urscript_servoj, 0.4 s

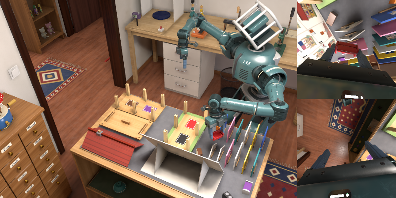R joints 123 58 -104 111 -69 97 -117, 400 -257 257, 0 0 -100, 18 98 0, 110. L joints 114 61 -110 101 -87 98 -42, 445 365 185, -4 21 -98, -98 -18 0, 65. Torso joints 394. Base. Camera 1044 1362 1419, -17 -74 -65, -96 28 -6
servoj([2.1395, 1.0149, -1.8137, 1.9442, -1.2034, 1.6894, -2.0501]) # right
rq_move(0) # right
servoj([1.9858, 1.0645, -1.9190, 1.7681, -1.5174, 1.7121, -0.7300]) # left
rq_move(104) # left
set_torso([0.394])
set_base([0.000, 0.000, 0.0000])

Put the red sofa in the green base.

servoj([2.1396, 1.0158, -1.8136, 1.9449, -1.2032, 1.6890, -2.0501]) # right
servoj([1.9649, 0.8491, -1.9019, 1.7048, -1.3771, 1.7120, -0.2923]) # left
rq_move(118) # left
set_base([0.000, 0.000, 0.0001])
